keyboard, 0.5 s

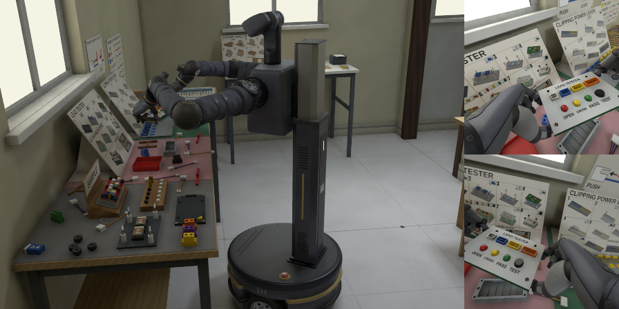R -314 503 1947, -10 91 -41, -97 1 26, 30, tips 15 16 124, 15 78 125, 6 43 75, -10 40 66, -22 39 60. L -361 503 1779, 12 91 40, 96 -1 -28, 30, tips 15 -16 124, 15 -78 125, 6 -44 74, -10 -40 66, -22 -39 60. Base. Camera 659, -1 35 94, 100 4 0

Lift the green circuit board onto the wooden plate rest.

R> thumb 0 0 1 L> index -1 1 1 B 0 0 2.5
